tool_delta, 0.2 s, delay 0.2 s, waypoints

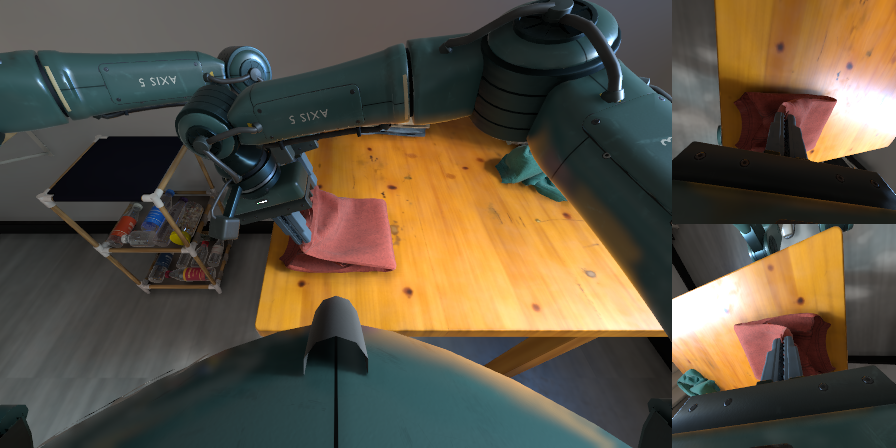R -56 355 276, 36 93 0, -93 36 4, 3. L -52 355 409, 37 93 -1, 93 -37 -3, 3. Base. Head 0 50. Camera 1202, 0 77 64, 100 0 0

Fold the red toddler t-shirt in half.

R503539541507500500501 L498462541494500500501 B500500500 E500500
